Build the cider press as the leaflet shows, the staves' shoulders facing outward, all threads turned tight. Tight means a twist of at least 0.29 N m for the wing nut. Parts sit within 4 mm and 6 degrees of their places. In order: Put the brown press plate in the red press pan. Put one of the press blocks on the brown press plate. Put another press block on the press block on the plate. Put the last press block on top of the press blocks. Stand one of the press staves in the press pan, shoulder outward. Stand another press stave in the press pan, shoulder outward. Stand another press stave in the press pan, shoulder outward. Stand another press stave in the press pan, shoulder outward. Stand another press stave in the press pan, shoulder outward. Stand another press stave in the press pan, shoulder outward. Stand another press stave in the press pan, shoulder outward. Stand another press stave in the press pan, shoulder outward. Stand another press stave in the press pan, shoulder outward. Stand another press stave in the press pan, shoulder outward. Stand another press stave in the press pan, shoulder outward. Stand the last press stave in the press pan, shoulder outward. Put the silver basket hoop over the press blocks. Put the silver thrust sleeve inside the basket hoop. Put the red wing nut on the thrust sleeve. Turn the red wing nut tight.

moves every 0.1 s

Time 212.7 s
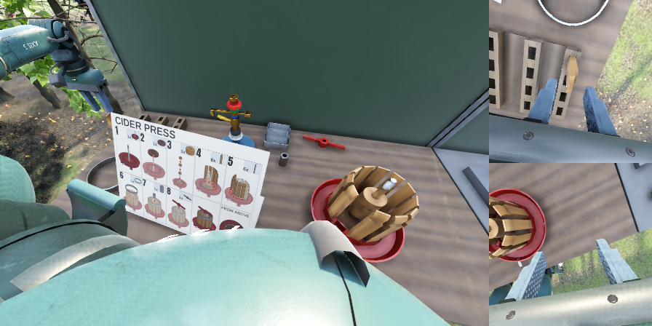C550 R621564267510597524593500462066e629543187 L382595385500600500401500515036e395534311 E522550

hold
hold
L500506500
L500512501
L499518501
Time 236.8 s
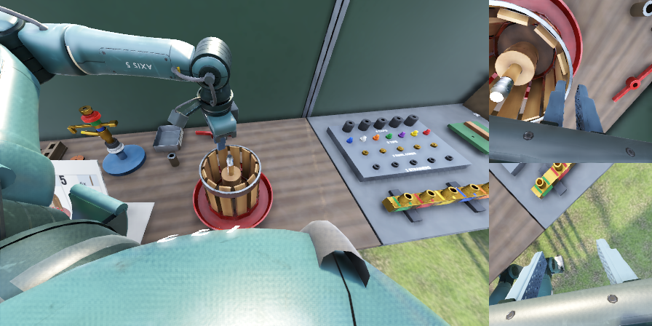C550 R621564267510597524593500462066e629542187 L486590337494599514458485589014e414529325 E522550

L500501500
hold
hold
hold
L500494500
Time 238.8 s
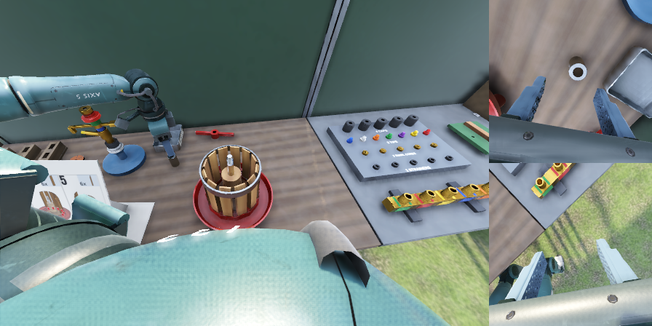C550 R621564267510597524593500462066e629542186 L438616359499600500458500591064e388542305 E522550

L487523506
L496514502
L500507500
hold
hold
hold
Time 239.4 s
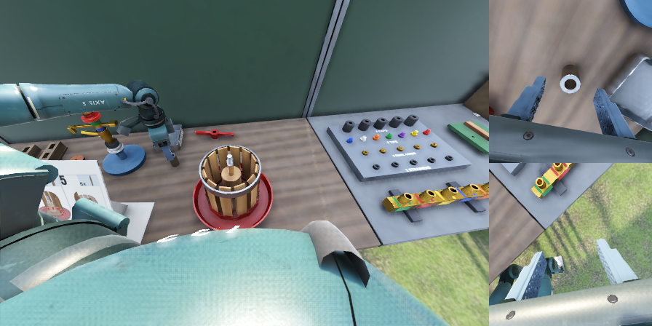C550 R621564267510597524593500462066e629542187 L436621360499600500458500591064e389543305 E522550

L500507500
L500516500
L500523500
L500526500500500499480
L500523500e504502505
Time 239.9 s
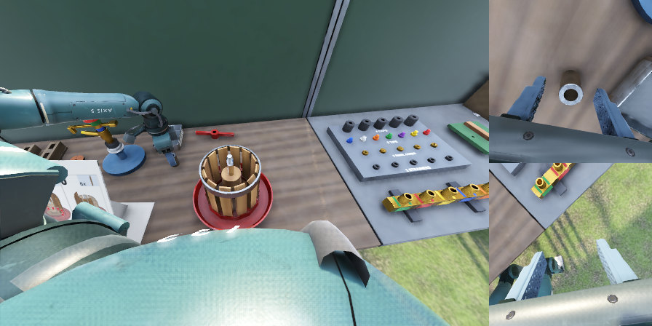C550 R621564267510597524593500462066e629542187 L436630360500600500458500591063e391545307 E522550

L500516499500500500460e504500505
L500507500501500500460
L500502500501500500460
L500500500500500500464
hold
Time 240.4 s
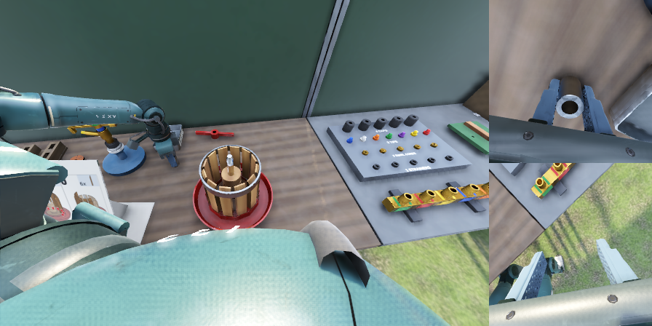C550 R621564267510597524593500462066e629542187 L436635360500600500458500591029e392545309 E522550

hold
L500499500
L500495500
L501489500
L505478497
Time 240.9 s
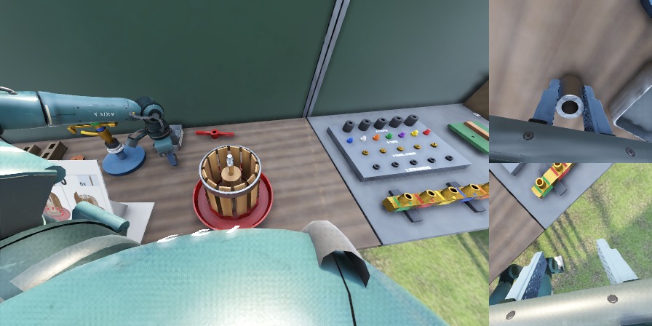C550 R621564267510597524593500462066e629542186 L436631359500600500458500591029e391545308 E522550

L510468492
L519461485
L527458479
L532457476
L534456474
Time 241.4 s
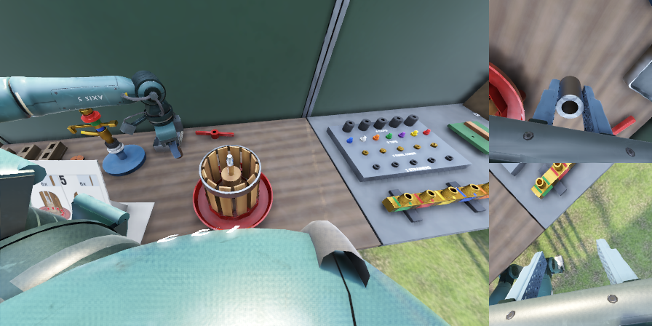C550 R621564267510597524593500462066e629542186 L449609349500600500458500591029e389541305 E522550

L536454473500499500500
L535455473e510486511
L535456473e513483514
L536456472e517482517
L538460471e522480520
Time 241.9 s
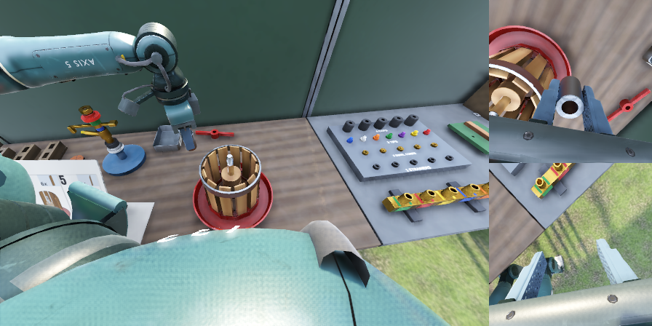C550 R621564267510597524593500462066e629542187 L468585334499600501458499591029e395534311 E522550

L541465469499500499500e528478522
L542471468e532477522
L540477469e534477520
L531485476
L520493485
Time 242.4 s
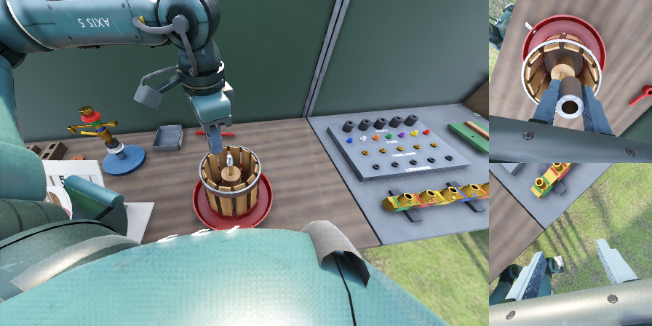C550 R621564267510597524593500462066e629542187 L487572318499600500458500591029e411522322 E522550

L510497493
hold
hold
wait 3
L501500500
hold
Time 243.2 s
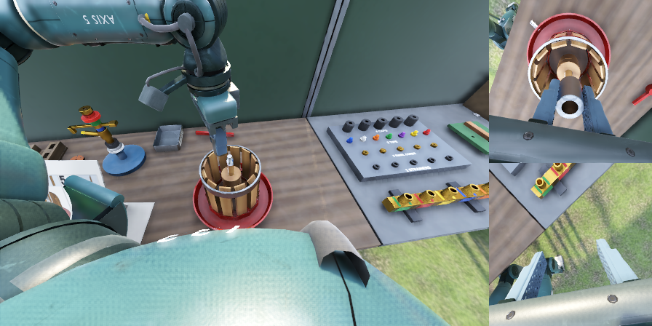C550 R621564267510597524593500462066e629542186 L489572317500600500458500591029e414521323 E522550

L500500500
hold
hold
L506502504
L511506506
L510510506
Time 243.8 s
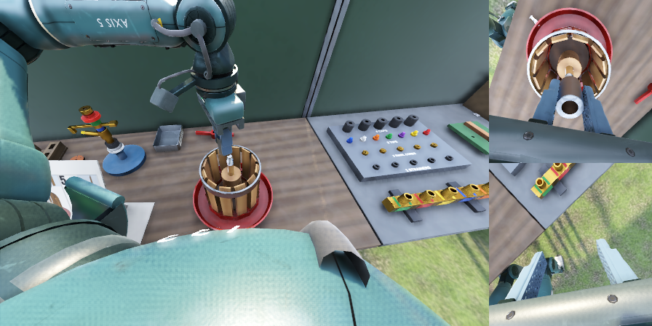C550 R621564267510597524593500462066e629542186 L491574319500600500458500591029e416521324 E522550

L507513504
L503514502
L501513500
L500514499
L500517500
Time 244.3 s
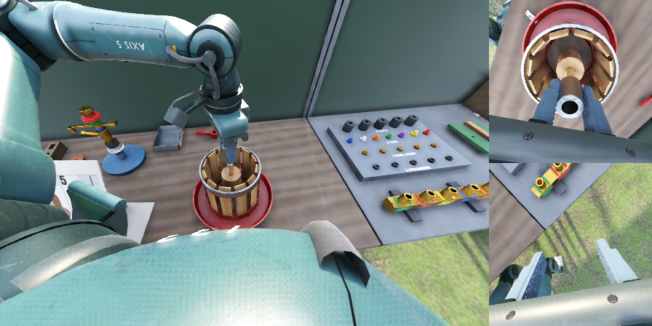C550 R621564267510597524593500462066e629542187 L493582319500600500458500591029e418525326 E522550

L500522500
L500526499
L500523499
L500517500e501503501
L500510500e500502501
